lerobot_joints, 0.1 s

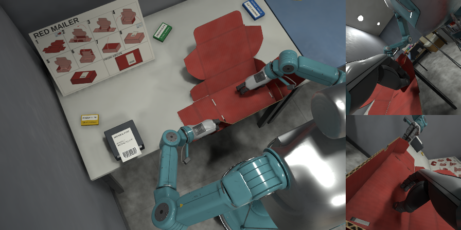R joints 35 23 -49 103 51 -67 -34, 420 -27 798, 11 0 -99, 14 99 1, 46, tips 15 16 125, 21 77 126, 4 77 126. L joints 5 57 -28 104 128 -55 -102, 326 185 825, 9 -56 -82, 0 82 -57, 0, tips 15 -40 124, 21 -50 125, 4 -49 125. Torso joints 301. Base. Camera 19 512 2122, 31 -14 -94, -42 -91 0
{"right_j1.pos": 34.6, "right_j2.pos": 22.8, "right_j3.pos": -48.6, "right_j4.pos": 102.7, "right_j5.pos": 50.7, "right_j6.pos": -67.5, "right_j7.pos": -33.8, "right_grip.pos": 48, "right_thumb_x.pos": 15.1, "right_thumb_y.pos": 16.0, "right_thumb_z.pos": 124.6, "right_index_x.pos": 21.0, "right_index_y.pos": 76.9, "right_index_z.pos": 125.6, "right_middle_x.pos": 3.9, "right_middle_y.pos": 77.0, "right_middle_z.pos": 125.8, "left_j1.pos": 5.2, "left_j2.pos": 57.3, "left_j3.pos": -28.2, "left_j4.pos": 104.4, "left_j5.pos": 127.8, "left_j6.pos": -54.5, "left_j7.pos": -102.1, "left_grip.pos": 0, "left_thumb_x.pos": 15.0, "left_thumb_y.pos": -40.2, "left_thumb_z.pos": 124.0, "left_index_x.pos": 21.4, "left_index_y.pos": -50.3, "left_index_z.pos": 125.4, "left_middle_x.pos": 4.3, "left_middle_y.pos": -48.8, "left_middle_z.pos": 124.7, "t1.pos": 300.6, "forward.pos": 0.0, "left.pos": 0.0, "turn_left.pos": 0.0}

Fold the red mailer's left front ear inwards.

{"right_j1.pos": 33.6, "right_j2.pos": 23.0, "right_j3.pos": -48.5, "right_j4.pos": 101.2, "right_j5.pos": 51.8, "right_j6.pos": -65.5, "right_j7.pos": -35.8, "right_grip.pos": 32, "right_thumb_x.pos": 15.8, "right_thumb_y.pos": 20.2, "right_thumb_z.pos": 125.0, "right_index_x.pos": 21.0, "right_index_y.pos": 76.8, "right_index_z.pos": 125.6, "right_middle_x.pos": 3.9, "right_middle_y.pos": 77.3, "right_middle_z.pos": 125.8, "left_j1.pos": 15.6, "left_j2.pos": 55.3, "left_j3.pos": -34.7, "left_j4.pos": 105.5, "left_j5.pos": 119.5, "left_j6.pos": -53.2, "left_j7.pos": -88.6, "left_grip.pos": 0, "left_thumb_x.pos": 15.5, "left_thumb_y.pos": -44.3, "left_thumb_z.pos": 123.2, "left_index_x.pos": 20.8, "left_index_y.pos": -47.2, "left_index_z.pos": 124.8, "left_middle_x.pos": 4.3, "left_middle_y.pos": -48.5, "left_middle_z.pos": 124.6, "t1.pos": 300.0, "forward.pos": -0.1, "left.pos": 0.1, "turn_left.pos": 0.0}
